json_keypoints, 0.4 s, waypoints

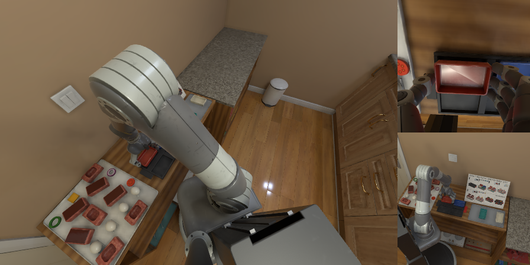R 415 305 63, 0 0 -100, 70 -72 0, 107, tips 0 -69 176, 30 62 178, 0 62 178, -30 62 178. Base. Camera 6 133 789, 51 -19 -84, -34 -94 0
{"arm": {"points": [415.6, 304.5, 183.0, 371.1, 350.2, 63.1, 459.8, 258.9, 63.0], "thumb": [0.0, -68.6, 175.9], "index": [30.3, 62.1, 178.0], "middle": [0.0, 62.0, 178.2], "ring": [-30.3, 61.8, 178.1]}, "base": [0.0, 0.0, 0.000]}

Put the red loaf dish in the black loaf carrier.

{"arm": {"points": [416.0, 305.1, 181.5, 376.5, 345.6, 61.6, 455.2, 264.6, 61.5], "thumb": [0.0, -56.2, 176.8], "index": [30.3, 56.3, 178.8], "middle": [0.0, 56.4, 178.9], "ring": [-30.3, 56.1, 178.9]}, "base": [0.1, 0.0, 0.000]}
